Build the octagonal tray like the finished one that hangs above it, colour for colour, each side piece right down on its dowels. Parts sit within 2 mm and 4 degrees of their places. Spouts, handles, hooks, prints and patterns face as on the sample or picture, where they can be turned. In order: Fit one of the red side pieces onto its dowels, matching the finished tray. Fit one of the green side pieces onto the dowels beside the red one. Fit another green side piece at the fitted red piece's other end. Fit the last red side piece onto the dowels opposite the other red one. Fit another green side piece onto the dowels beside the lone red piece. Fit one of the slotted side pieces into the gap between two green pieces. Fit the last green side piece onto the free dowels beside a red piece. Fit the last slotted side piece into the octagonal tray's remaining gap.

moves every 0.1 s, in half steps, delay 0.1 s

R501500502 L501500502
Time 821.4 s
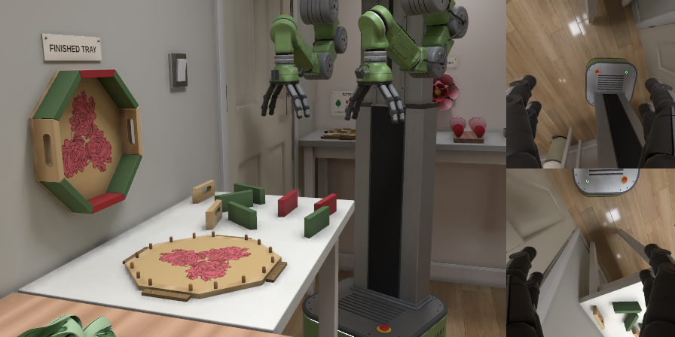C511 R521538655500600500572500430126t518426647i518574647m482574647r482426647e555502718 L581538608500600500428500570126t518574647i518426647m482426647r482574647e633502658

B500501499
B500505496
B500510492
R504498498 B500516487
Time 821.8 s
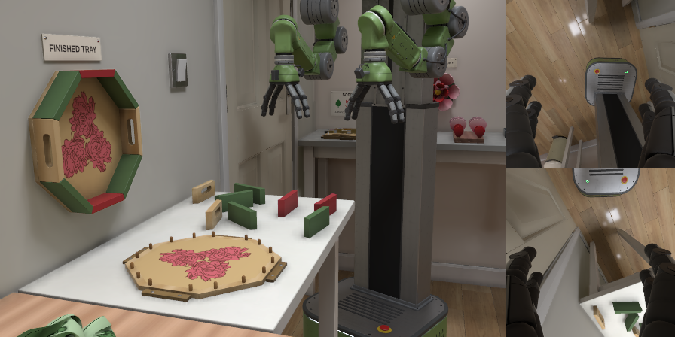C511 R521538655500600500571500429126t518426647i518574647m482574647r482426647e556502717 L580538607500600500429500571126t518574647i518426647m482426647r482574647e634502656

B501521483
B501526479
B501530475
B501535471
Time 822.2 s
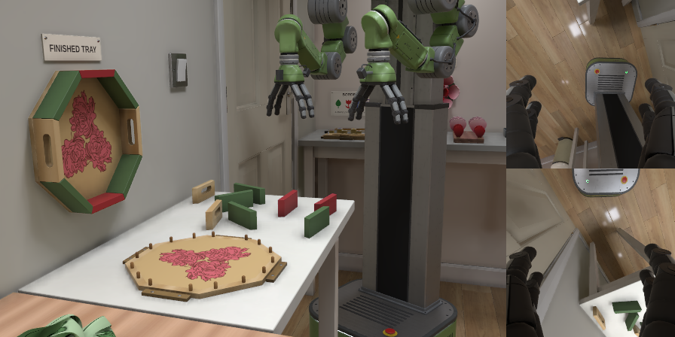C511 R526538652500600500567500425126t518426647i518574647m482574647r482426647e564502713 L582538601500600500433500575126t518574647i518426647m482426647r482574647e638502647

B502540467
B502544464
B502548460
B503552457
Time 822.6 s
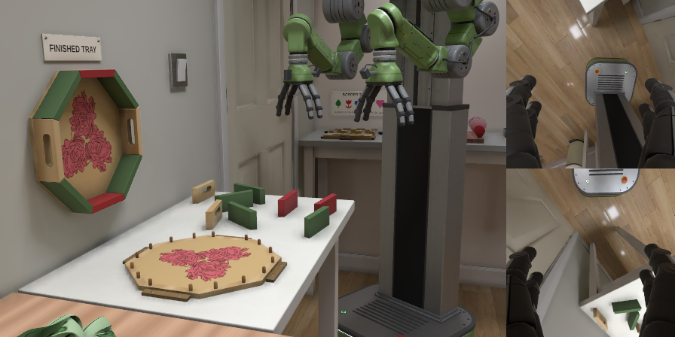C511 R534538647500600500558500419126t518426647i518574647m482574647r482426647e578502704 L584538591500600500441500581126t518574647i518426647m482426647r482574647e644502631

B503555454
B503558452
B503561450
B504563448
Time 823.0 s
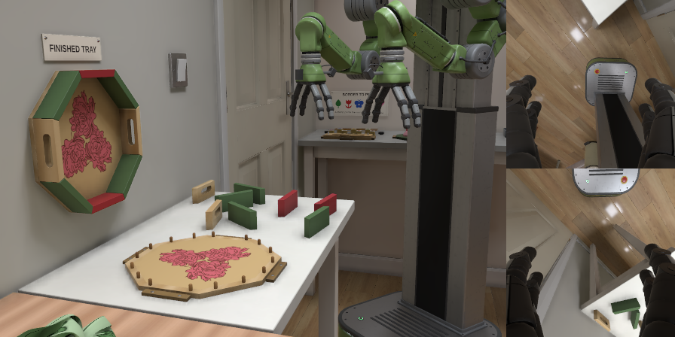C511 R543538640500600500547500412126t518426647i518574647m482574647r482426647e594502689 L585538577500600500453500588126t518574647i518426647m482426647r482574647e650502608

B505566446
B505567444
B504569443
L500500497 B504570442
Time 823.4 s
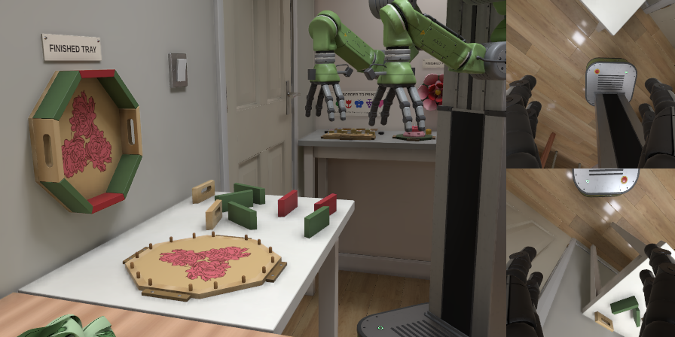C511 R552538629500600500532500405126t518426647i518574647m482574647r482426647e610502670 L583538561500600500468500595126t518574647i518426647m482426647r482574647e652502581

B504571442
B505571441
B505570442
B505570442
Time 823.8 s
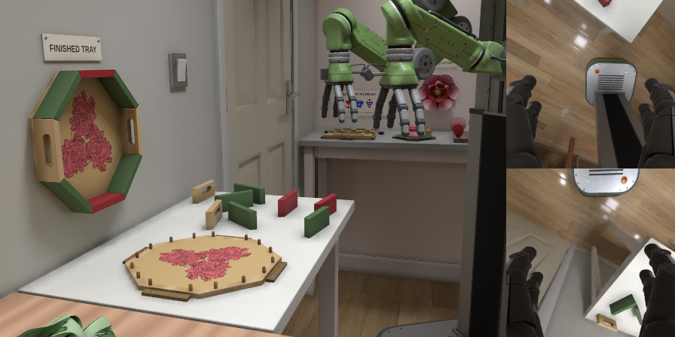C511 R560537617500600500515500401126t518426647i518574647m482574647r482426647e624502647 L579538544500600500485500599126t518574647i518426647m482426647r482574647e650502552

B504569443
B504567444
B504566445
B504564447
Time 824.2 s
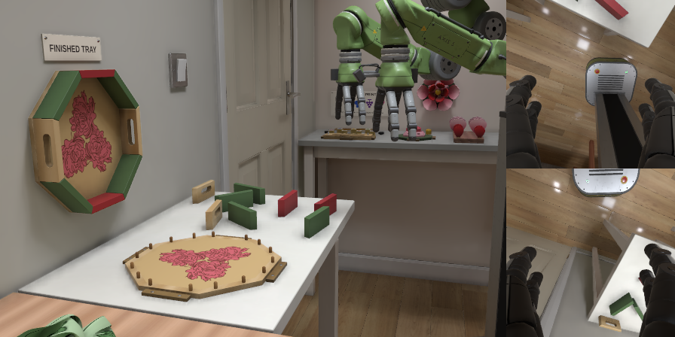C511 R565537602500600500497500400126t518426647i518574647m482574647r482426647e633502623 L571538527500600500503500600126t518574647i518426647m482426647r482574647e644502526

B504562449
R499500502 B504559451
B503556454
B502553457
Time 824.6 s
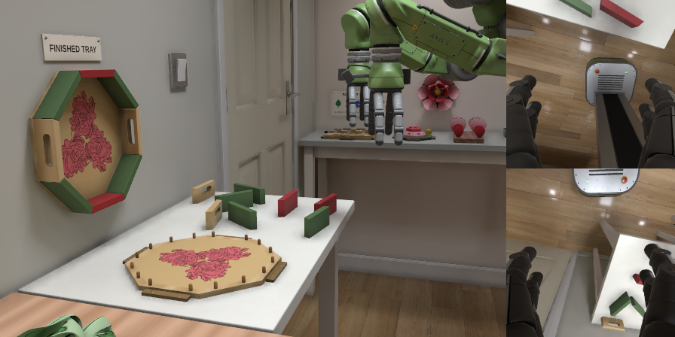C511 R567537592500600500485500401126t518426647i518574647m482574647r482426647e638502601 L563538516500600500515500599126t518574647i518426647m482426647r482574647e634502503

B502549460
B502545462
B502540466
B502536470
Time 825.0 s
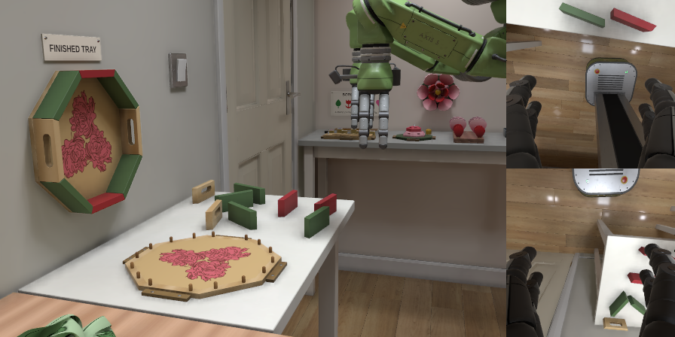C511 R568537581500600500473500404126t518426647i518574647m482574647r482426647e640502584 L555538507500600500527500596126t518574647i518426647m482426647r482574647e625502487

B502532474
B501527478
B500522482
B500517486
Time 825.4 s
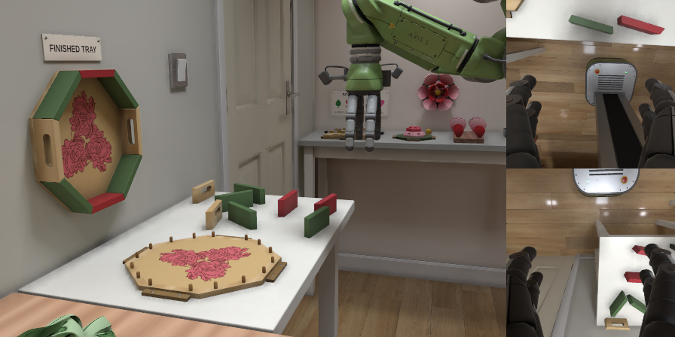C511 R568538576500600500467500405126t518426647i518574647m482574647r482426647e640502574 L551538503500600500533500595126t518574647i518426647m482426647r482574647e618502477

B500512490
B500507494
hold
hold
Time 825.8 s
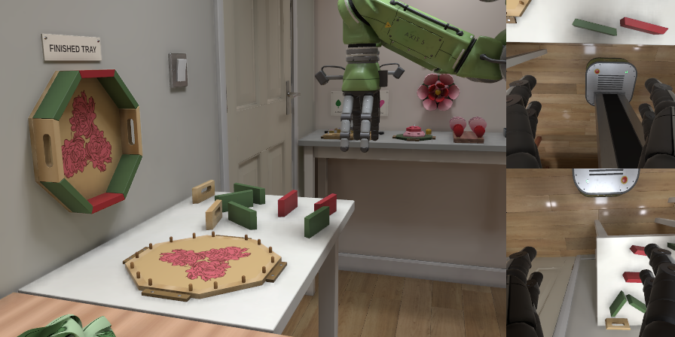C511 R568538575500600500465500406126t518426647i518574647m482574647r482426647e640502570 L550538502500600500534500594126t518574647i518426647m482426647r482574647e616502475

hold
hold
hold
hold
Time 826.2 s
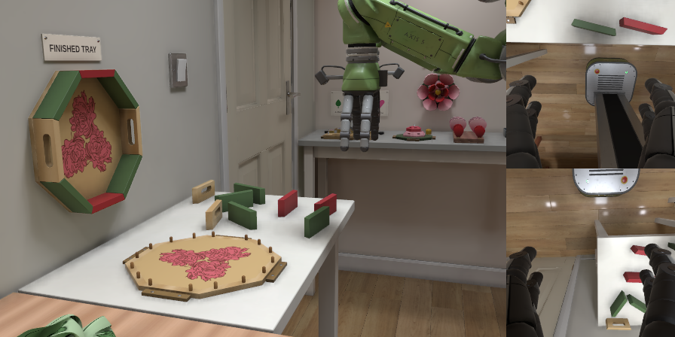C511 R568538575500600500466500406126t518426647i518574647m482574647r482426647e640502571 L550538502500600500534500594126t518574647i518426647m482426647r482574647e617502475

R498500506500502500500 L500500502500496500500t500495500i500505500m500505500r500495500
R494500518500506500500 L498500510500488500500t500489500i500511500m500511500r500489500
R483498542500512500500 L493500526500472500500t500488500i500512500m500512500r500488500
R474498567500518500500 L489502540500458500500t500491500i500511500m500511500r500489500
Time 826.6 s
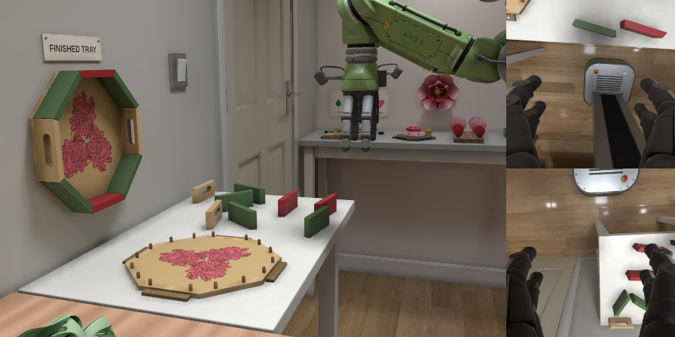C511 R566538579500600500461500408126t518426647i518574647m482574647r482426647e637502571 L549538504500600500525500597111t518564647i518436647m482436647r482564647e615502475

R464500589500524500500 L483512552500446500500t500494500i500511500m500511500r500489500
R460500601500530500500 L481528560500436500500t500495500i500511500m500511500r500489500
R458500601502530502500e464498519 L479546564500432502500t500495500i500511500m500511500r500489500e463540523
R462498593502526502500 L481562564502432502500t500493500i500511500m500511500r500489500
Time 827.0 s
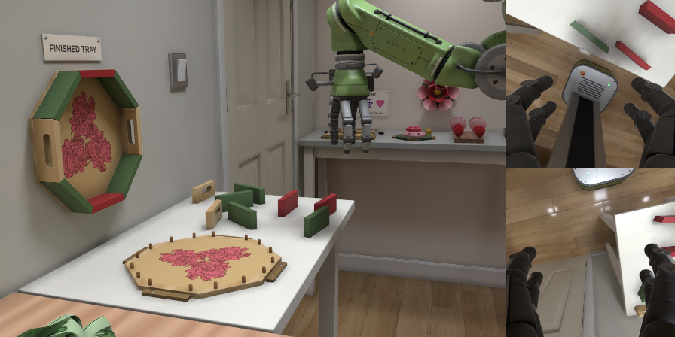C511 R558538599500600499444499417126t518426647i518574647m482574647r482426647e627501576 L545544516500600499482501598090t518556647i518450647m482450647r482550647e607508479

R472498571502520500500 L483572562502432502500t500492500i500511500m500511500r500489500
R483494548502514500500 L483576562502430502500t500492500i500512500m500512500r500488500e471540525
R493498524502508502500 L481578562502430500500t500491500i500512500m500512500r500488500
Re492514504 L483576560502434502500t500491500i500512500m500512500r500488500e484518514
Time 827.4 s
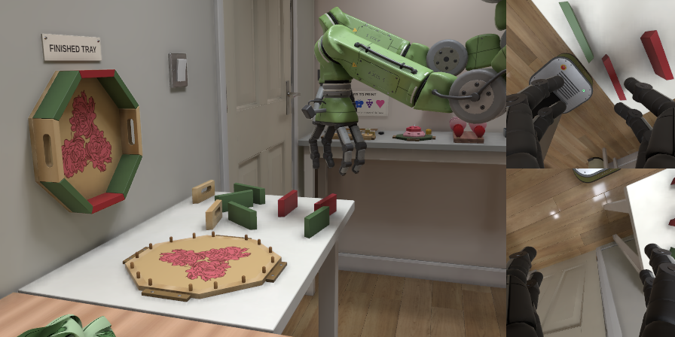C511 R553537610500600499436500423126t518426647i518574647m482574647r482426647e620499581 L541559530501600499437501578066t518546647i518463647m482463647r482537647e600517485

L485564550502444502500t500491500i500512500m500512500r500488500
L489550538502454502500t500490500i500513500m500513500r500487500
L493532524502470502500t500488500i500506500m500506500r500494500
L498516510502486502500t500488500i500505500m500505500r500495500
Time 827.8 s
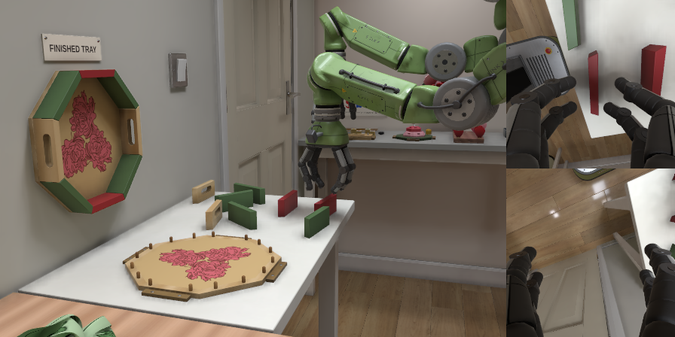C511 R553538610500600500435500424126t518426647i518574647m482574647r482426647e620501581 L538571538500600499415501553040t518533647i518477647m482477647r482523647e596521489

L500504502t500491500
Lt500491497i500516495m500516495r500484495
Lt500497500i500501500m500501500r500499500
Lt500494499i500506498m500506498r500494498
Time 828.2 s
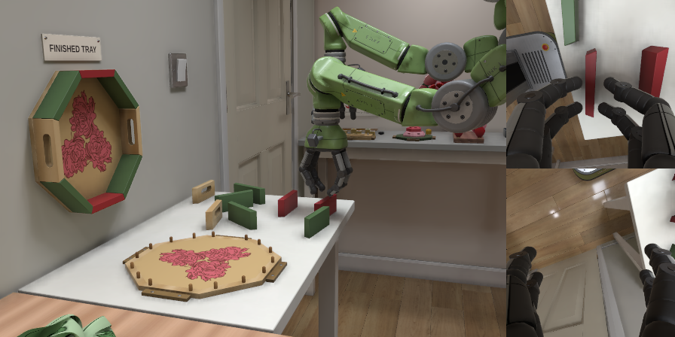C511 R553537610500600500436500424126t518426647i518574647m482574647r482426647e620501581 L538571539500600500414500552019t518521646i518486645m482486645r482514645e596521489

Lt500499501i500493502m500493502r500506502
Li500495501m500495501r500505501
hold
R504498498 L504498498
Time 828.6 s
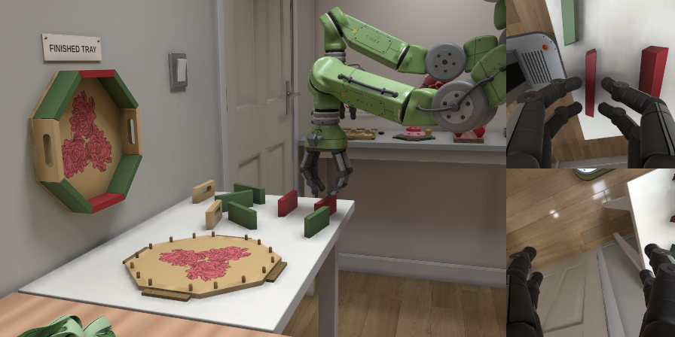C511 R553538610500600500436500424126t518426647i518574647m482574647r482426647e620501581 L538571539500600500414500552024t518520646i518480646m482480646r482520646e596521489

hold
hold
hold
L500506500t500497500i500502500m500502500r500497500
L500516500500498500500t500495500i500505500m500505500r500495500
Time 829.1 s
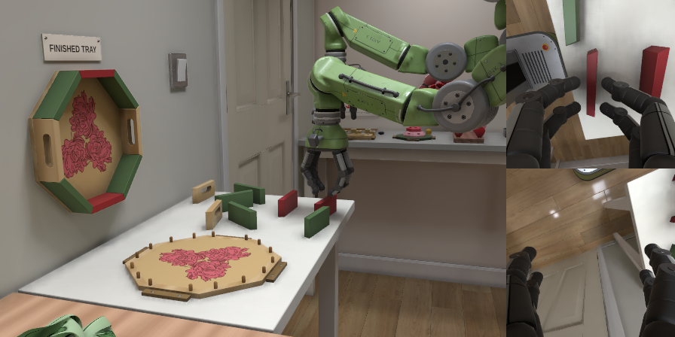C511 R554537610500600500436500424126t518426647i518574647m482574647r482426647e620501581 L538571539500600500414500552024t518520646i518480646m482480646r482520646e596521489

L500530500t500495500
L500540498t500495500i500505500m500505500r500495500
L502534498t500495500i500505500m500505500r500495500
L502522498t500495500i500505500m500505500r500495500
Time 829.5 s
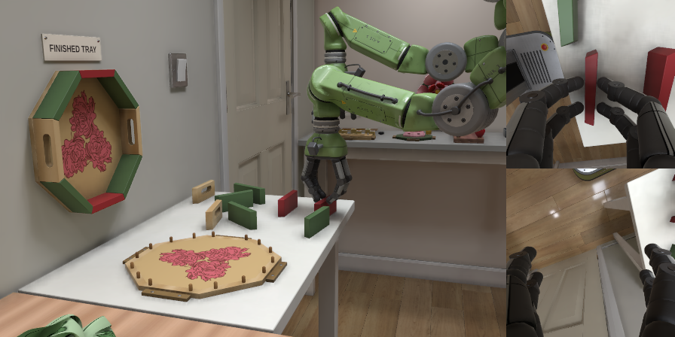C511 R554537610500600500436500424126t518426647i518574647m482574647r482426647e620501581 L538578539500600500414500551013t518514647i518485647m482485647r482515647e596523489

L502510498t500501500i500500499m500501500r500498500
Lt500487494i500519491m500519491r500482491
L502498498t500474485i500536478m500536478r500465478
L502486498t500466477i500546466m500545465r500455465
